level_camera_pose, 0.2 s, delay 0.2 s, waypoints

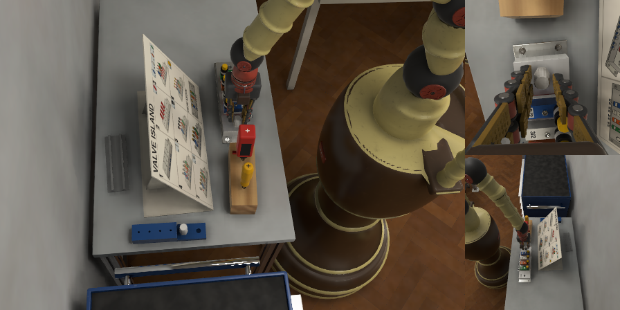R 98 1193 747, 0 100 -1, -100 0 -5, 27. Base. Camera 1280, 6 89 46, 100 -7 0
R525798437500600499400500495027 B500500500

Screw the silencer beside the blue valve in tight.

R525798437500600500438500421016
